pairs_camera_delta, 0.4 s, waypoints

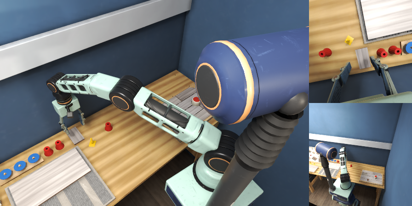R -395 113 1099, -3 69 72, -73 48 -49, 72. Base. Camera 975, 4 -69 -72

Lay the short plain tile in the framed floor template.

position x=-15 y=+12 z=+13 rotation rx=+0.0 ry=+0.6 rz=+2.3
